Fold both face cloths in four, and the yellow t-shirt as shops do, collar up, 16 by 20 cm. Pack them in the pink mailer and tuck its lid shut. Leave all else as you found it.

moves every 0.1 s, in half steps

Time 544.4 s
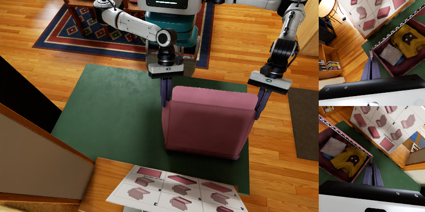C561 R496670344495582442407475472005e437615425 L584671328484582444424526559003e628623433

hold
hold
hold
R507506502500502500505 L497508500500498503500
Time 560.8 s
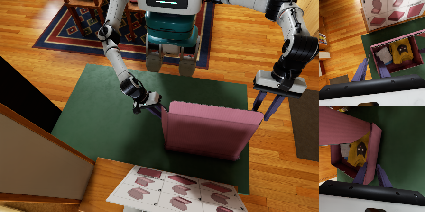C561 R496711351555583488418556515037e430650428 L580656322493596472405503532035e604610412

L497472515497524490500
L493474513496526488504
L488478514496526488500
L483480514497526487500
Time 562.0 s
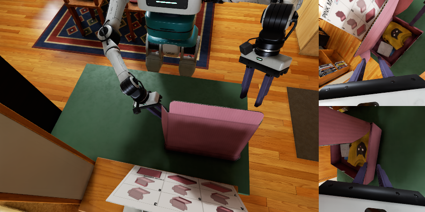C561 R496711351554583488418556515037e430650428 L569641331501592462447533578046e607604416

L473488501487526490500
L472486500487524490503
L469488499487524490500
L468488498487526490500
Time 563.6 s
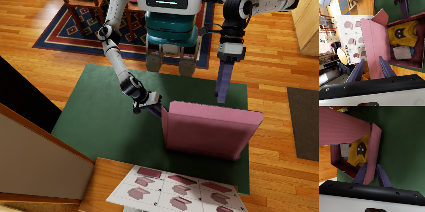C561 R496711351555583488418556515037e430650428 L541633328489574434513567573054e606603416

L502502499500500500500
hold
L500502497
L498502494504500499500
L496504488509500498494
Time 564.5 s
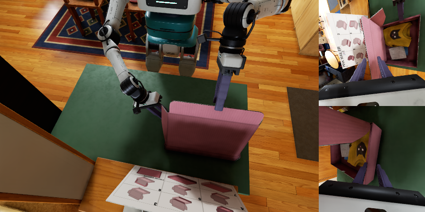C561 R496711351554583488418556515037e430650428 L539636323491585447515553583036e597602410

L497526480519500498500
L497530480518500496494
L498528481513500497500
L499526486509500498500
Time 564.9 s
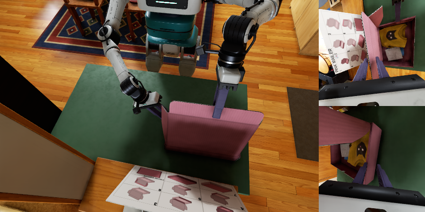C561 R496711351555583488418556515037e430650428 L539642319493591458516542589030e586603406

L500520490506500498500
L499512493
L501506494
L500502497500500500497
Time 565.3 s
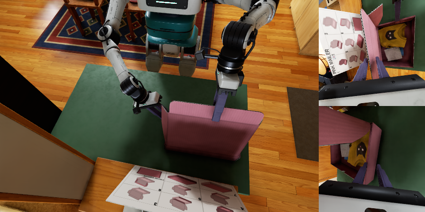C561 R496711351554583488418556515037e430650428 L538644318493591460516541590030e584604405

L500502497
hold
hold
hold
hold
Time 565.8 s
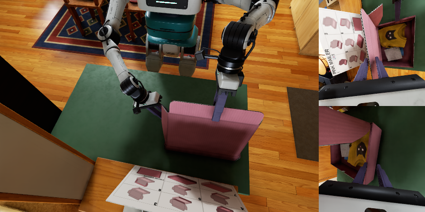C561 R496711351555583488418556515037e430650428 L538644318493591460516540590027e583604404

L500500500500498500490
L500500500498498501485
hold
hold
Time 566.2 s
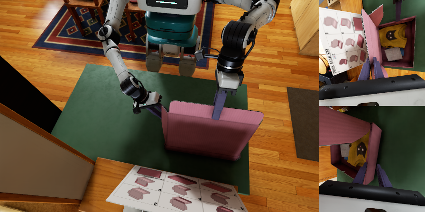C561 R496711351555583488418556515037e430650428 L538644318493591459515541590013e584604405

hold
L502502499496500501500
L502502499491500502500
L503502500482500504500e546500517
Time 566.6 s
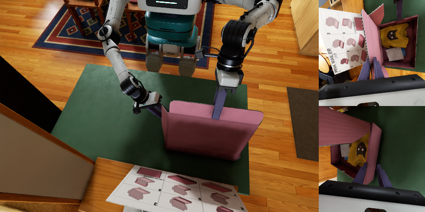C561 R496711351555583488418556515037e430650428 L538644318492589455515546588013e587604405

L503502500477500506500
L504502502474500506500
L503502500474500506500
L502504499474500506500
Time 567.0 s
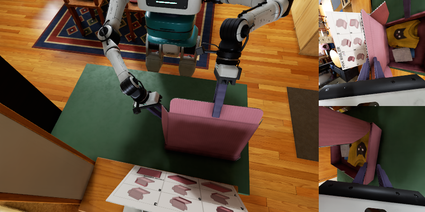C561 R496711351555583488418556515037e430650428 L539644319489578439513562577015e599606410

L502504496474500506500
L501504494472500504500
L501504494471500505500
L501506494472500507500
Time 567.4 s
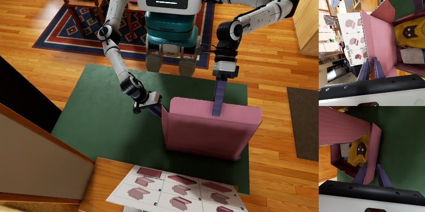C561 R496711351555583488418556515037e430650428 L539644320487563424511577563016e607609414

L501506494474500506500
L501506494474500506500
R498514501 L501506494471500505500e524520514
L501508494471500505500
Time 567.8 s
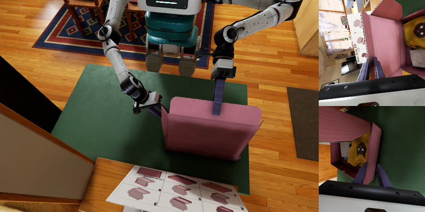C561 R496711351555583487418556515037e430650428 L539644320485546413508589545016e612614417

L502508493474500506500
L501508492474500506500
L501508492474500506500
L501508494475500504500
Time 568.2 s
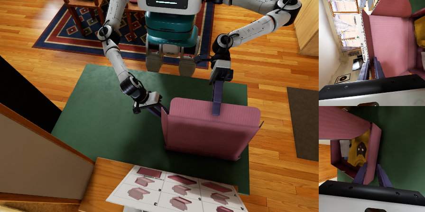C561 R496711351555583487419556515037e430650428 L538645319483527405504596527015e615620418

L501508494477500503500
L501506494484500502500
L501506494490500503500
hold
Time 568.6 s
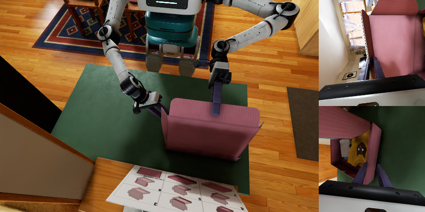C561 R496711351555583487419556515037e430650428 L538645319483517403502599516015e616625419

hold
hold
L501504494496500501500
L502506493488500502500
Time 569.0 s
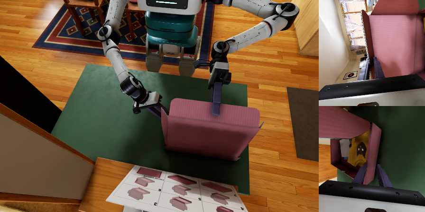C561 R496711351555583487419556515037e430650428 L538645319482514403502599514015e616625419

L501508492481498502500
L501508492477498503500
L501508492475500504500
L501508492472500504500
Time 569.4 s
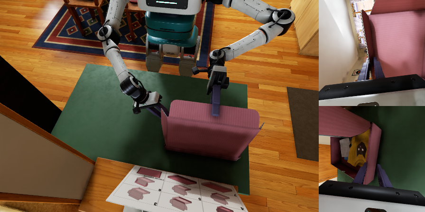C561 R496711351555583487419556515037e430650428 L538646318483500402500600500015e616631418

L501508492472498504500e487528490
L501508492474498506500
L501508492474500506500
L501508492475500504500
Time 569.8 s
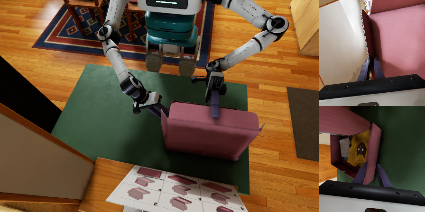C561 R496711351555583487419556515037e430650428 L538647317483477404496597477014e613638416

L501508492475498504500
L501508492472498504500
L502506493475500504500
L502506493480500503500
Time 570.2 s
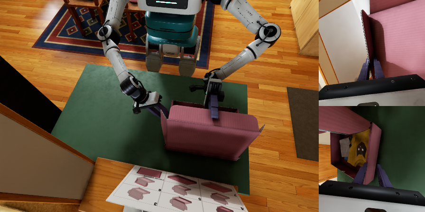C561 R496711351555583487419556515037e430650428 L538647317484461409493592461014e608644413

L501506494484500502500
L501504494488498502500
hold
hold
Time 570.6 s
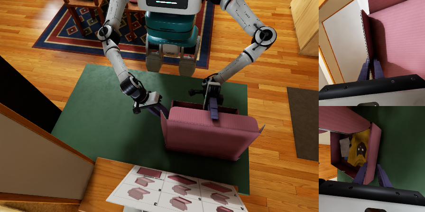C561 R496711351555583487419556515037e430650428 L538648316485453413492588454014e604647412

L500502497500500500500
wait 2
L502500499504500499500
L502500499510500500500
L503498500519500498500e521472507
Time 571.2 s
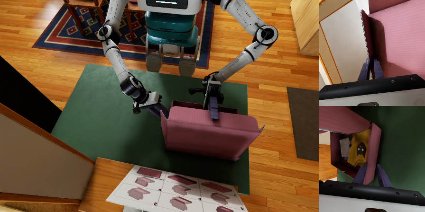C561 R496711351555583487419556515037e430650428 L538648316485457411493590458014e606646413

L502496503525500496500
L504496505525500496500
L502496506525500496500
L502498506526500494500
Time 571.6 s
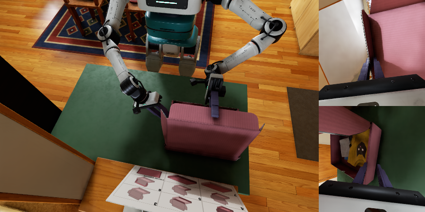C561 R496711351555583487419556515037e430650428 L538647318484474405495596474014e612639416

L503498508526500494506
L503498508526500497500
L503498508526500497512
L504500512525500496500
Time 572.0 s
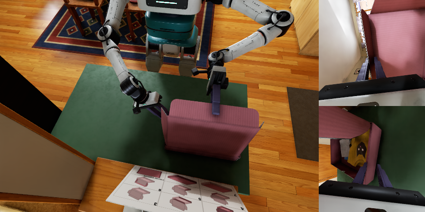C561 R496711351555583487419556515037e430650428 L539646320483497401499600497026e616632419

L503500520522500495504
L504496538519500498500
Re504502499 L508494552516500498503e524476524
L510492558513502497500
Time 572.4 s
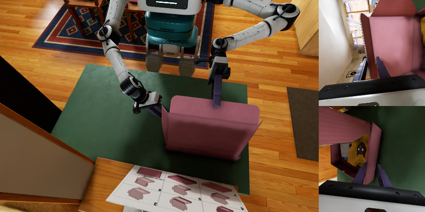C561 R496711351555583488419556515037e430650428 L540645326483511402501599511033e620627423

L511488555512500498500
L507486541512500498500
L501484524516500498505
L495478509520498497500
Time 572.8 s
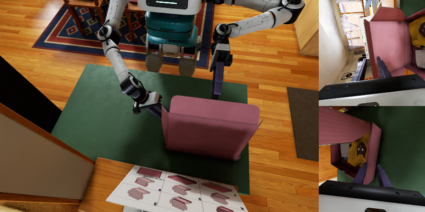C561 R496711351555583487419556515037e430650428 L542642338483522404504597522038e624624427

L488474504525500496500
L481472502529500495500
L478472502529500495504
L475476504529500495500
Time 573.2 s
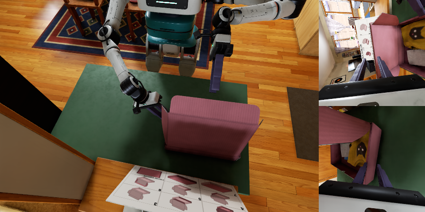C561 R496711351555583487419556515037e430650428 L539636339484539409506592539042e619616423

L475482504529500495500e463456476
L472486500528500496500e456456474
L467490493525500496500
L460492485525500496500
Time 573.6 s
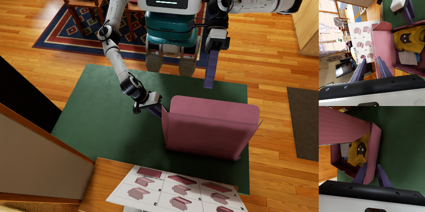C561 R496711351555583487419556515037e430650428 L532632339486560421510580559042e610607417

L455492479525500496503
L455496475525500496500
L457498475520500497500
L467500480514500499500
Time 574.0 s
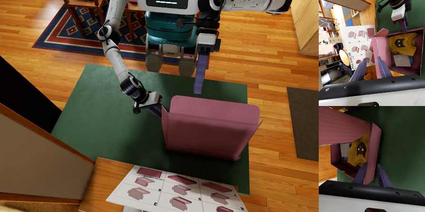C561 R496711351555583487419556515037e430650428 L522631334488574433513568572042e596601410

L480500488509500498500
L491500492
hold
hold
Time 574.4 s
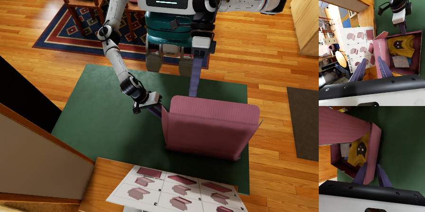C561 R496711351555583487419556515037e430650428 L519630333489576436513565575045e591600408

hold
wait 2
L499502496
L497504492
L494504489
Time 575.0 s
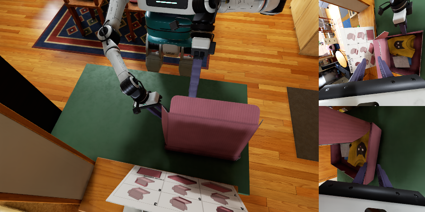C561 R496711351555583487419556515037e430650428 L519631332489576436513565575045e591601408

L496502488
L496502488
L494504489
L494506489
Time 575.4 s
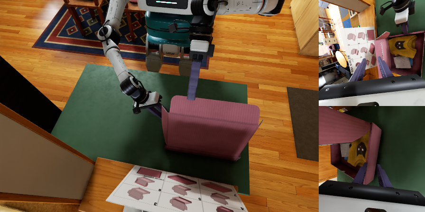C561 R496711351555583487419556515037e430650428 L518631330489576436513565575045e589601407

L494506489502498499500
L494506489
L494506489
L494506489
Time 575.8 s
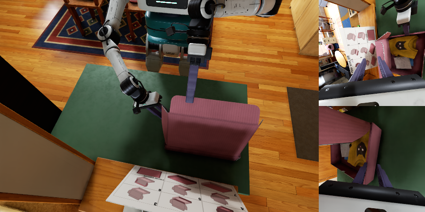C561 R496711351555583487419556515037e430650428 L516632328490577437513564576045e586601406

L495506491
L495508491
L497510492
L497510492
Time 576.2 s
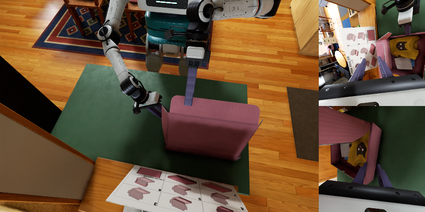C561 R496711351555583487419556515037e430650428 L515634327490577437513564576045e585602406

L495510494
L495510494501500502500
L498512497
L500512500
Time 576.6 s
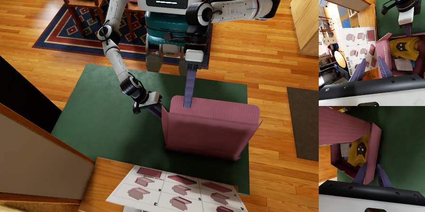C561 R496711351555583487419556515037e430650428 L514636326489577437513564576045e584603405

L501512502e505498503
L500512500
L501512502
L501510504
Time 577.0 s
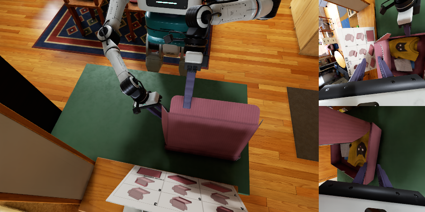C561 R496711351555583487419556515037e430650428 L514638327489577437512564576045e585603405

L502510506
L502510506
L502512506
L502510509
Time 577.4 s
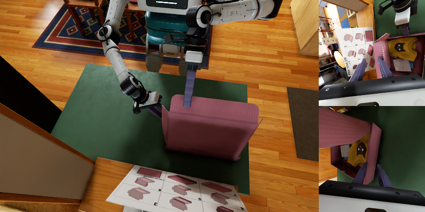C561 R496711351555583487419556515037e430650428 L515640329489577437512564576045e587603406

L502510509
L502508506
L502506506
L502506509
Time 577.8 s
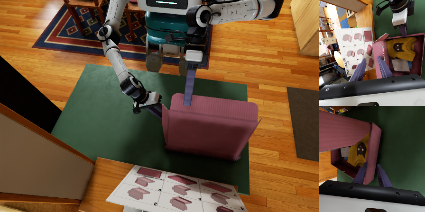C561 R496711351555583487419556515037e430650428 L515641331489577437512564576045e588604406

L502506509
L502506509
L502506509
L502506509
